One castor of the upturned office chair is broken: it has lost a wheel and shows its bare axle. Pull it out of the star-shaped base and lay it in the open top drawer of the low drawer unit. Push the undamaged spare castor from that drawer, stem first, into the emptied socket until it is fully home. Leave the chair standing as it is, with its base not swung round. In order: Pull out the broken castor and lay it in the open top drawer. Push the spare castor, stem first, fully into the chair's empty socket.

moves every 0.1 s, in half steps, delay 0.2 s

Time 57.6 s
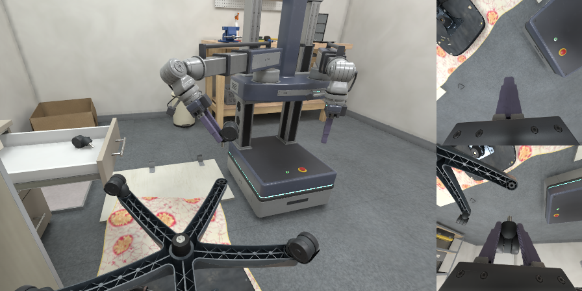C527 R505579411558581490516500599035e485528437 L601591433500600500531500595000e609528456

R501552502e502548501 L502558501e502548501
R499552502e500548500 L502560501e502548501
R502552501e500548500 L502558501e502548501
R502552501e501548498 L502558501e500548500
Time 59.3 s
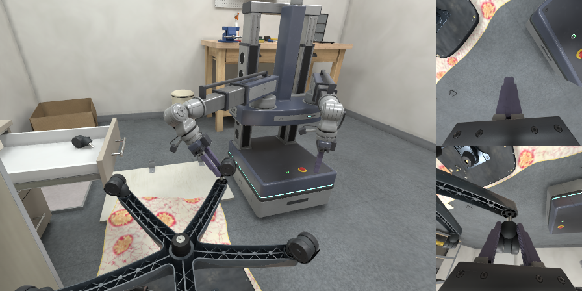C527 R506609412559580490516500599035e484559437 L601621432500600500531500595000e609559456

hold
R501496498
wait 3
R502498501
R502504501e501508498 L500506500e500508500
R500514500e499516498 L500514500e500516500
R500518500e499522498 L500520500e500522500
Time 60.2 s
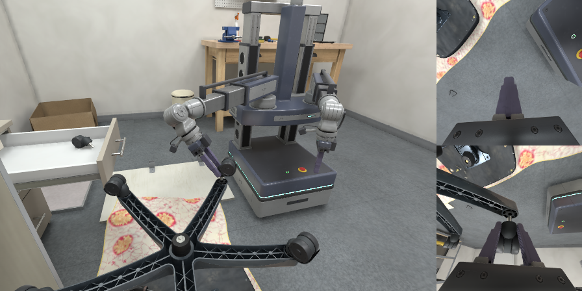C527 R506609411559580490516500599035e485559437 L601621432500600500531500595000e609559456

R500510500
hold
hold
hold
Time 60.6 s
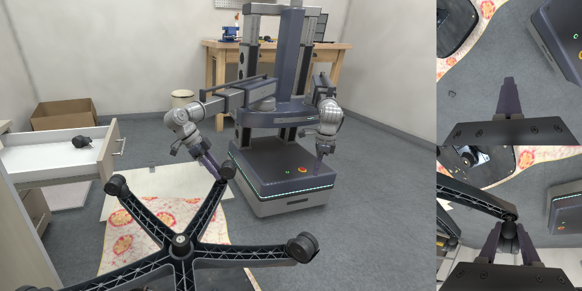C527 R506612411559580490516500599035e484562437 L601624432500600500531500595000e609562456

hold
R502502501 L502502501
R502514501e500516500 L502514501e502516501
R500528500e498532499 L502530501e502532501
R500534500e498538499 L500536500e500538500
R500528500e498532499 L500530500e500532500
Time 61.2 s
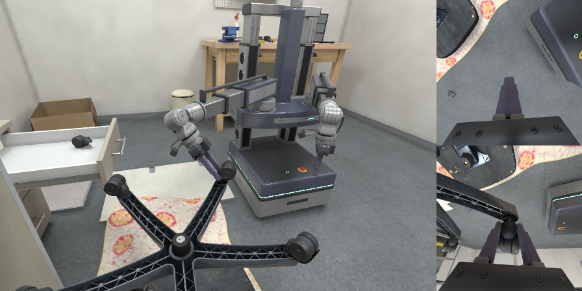C527 R506614411558581490516500599035e485565437 L601626432500600500531500595000e609565456

Re501516498
L500506500
R499512496
hold
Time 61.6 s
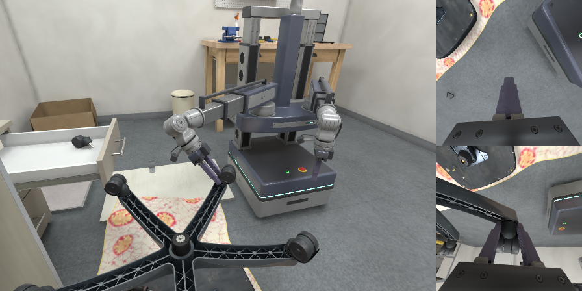C527 R506617412561578490515500599034e483568437 L601631433500600500531500595000e609568456

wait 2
R499508498 L501496498
R499498496e511486499 L501488498e502486501
R499490496e511480497 L501480498e502480501
R501488496e509482498 L500482500e500482500
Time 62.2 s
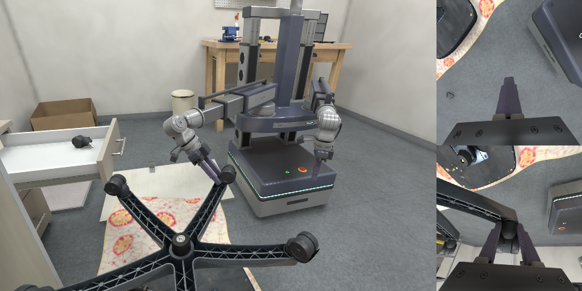C527 R506617412561579490515500599034e483568437 L601631433500600500531500595000e609568456

hold
hold
hold
R501492502 L502496501
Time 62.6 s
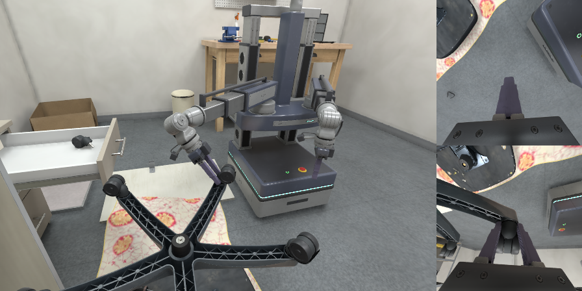C527 R505617411558581491516500599035e484566436 L601628432500600500531500595000e609566456

hold
R501492502498500499531
hold
hold
hold
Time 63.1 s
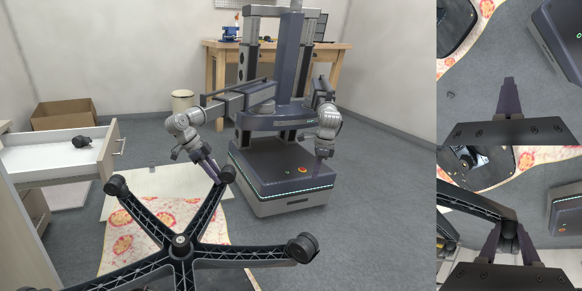C527 R506617411558581491516500599035e485566437 L601628432500600500531500595000e609566456

hold
R498498499500500500500
hold
hold
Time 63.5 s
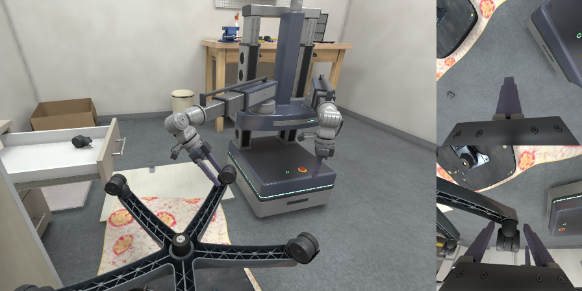C527 R506616411559580490516500599066e484565437 L601628433500600500531500595000e609565456

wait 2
R502494501 L500494500
R502482501e500484500 L500482500e500484500
R502464501e501468498 L502466501e499468502
R500448500e496456499 L502450501e501456502
R500438500e494452500 L502438501e501452502
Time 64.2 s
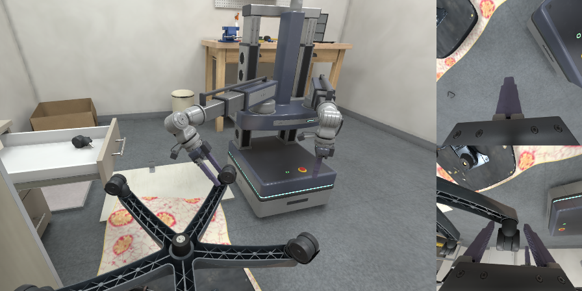C527 R506614411559580490516500599066e484563437 L601626432500600500531500595000e609563456

R500436500e494452500 L500436500e500452500
R502440501e498452499 L500438500e499452502
R502442501e500452500 L500438500e499452502
R502442501e500452500 L502438501e501452502
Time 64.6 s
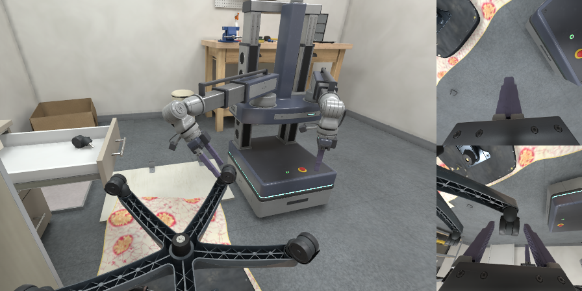C527 R505604411560579490516500599066e483552437 L601616432500600500531500595000e609552456

R502446501e502452499 L502442501e501452502
R502458501e507456498 L502454501e501456502
R502476501e506474500 L502472501e499474502
hold
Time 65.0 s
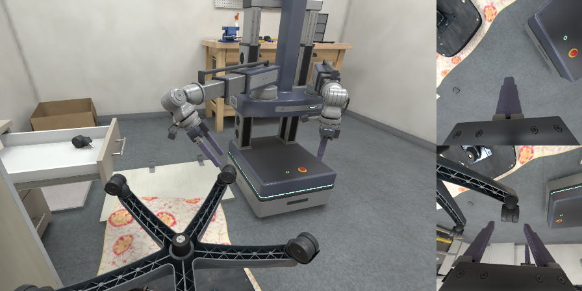C527 R506594411560580490516500599066e484543437 L601606432500600500531500595000e609543456

hold
hold
hold
hold
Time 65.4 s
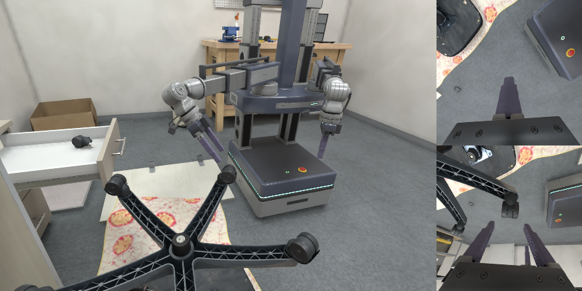C527 R506592411559580490516500599066e485542437 L601604432500600500531500595000e609542456

hold
hold
hold
hold
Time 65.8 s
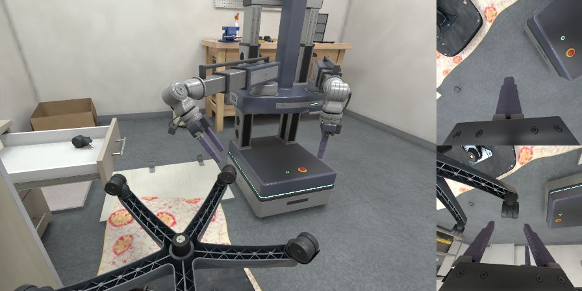C527 R506592411559580490516500599066e484542437 L601604432500600500531500595000e609542456

hold
hold
hold
hold
